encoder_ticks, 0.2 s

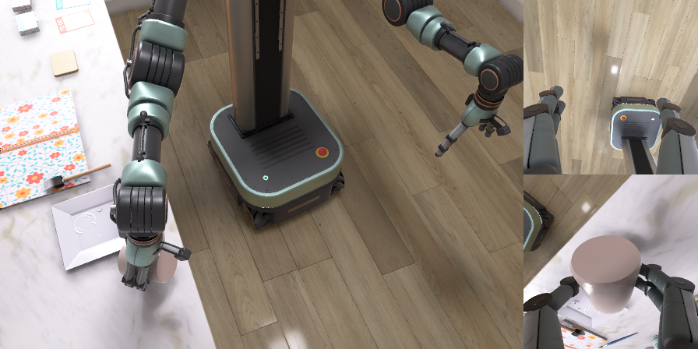R joints 43 36 52 16 -103 21, 530 -585 819, -13 -13 -98, 72 -70 0, 66, tips 0 -46 145, 12 37 146, -12 38 146. L joints 24 0 77 0 -101 90, 545 237 714, 0 0 -100, 0 -100 0, 126, tips 0 75 145, 12 -74 147, -12 -74 147. Torso joints 650. Camera 957 -555 1685, -48 25 -84, 47 88 0
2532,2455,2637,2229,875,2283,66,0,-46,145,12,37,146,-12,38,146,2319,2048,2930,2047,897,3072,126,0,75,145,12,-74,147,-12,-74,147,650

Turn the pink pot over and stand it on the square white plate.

2553,2402,2600,2082,872,2260,51,0,-19,141,12,17,142,-12,17,142,2318,2048,2930,2047,897,3072,126,0,75,145,12,-74,147,-12,-74,147,650
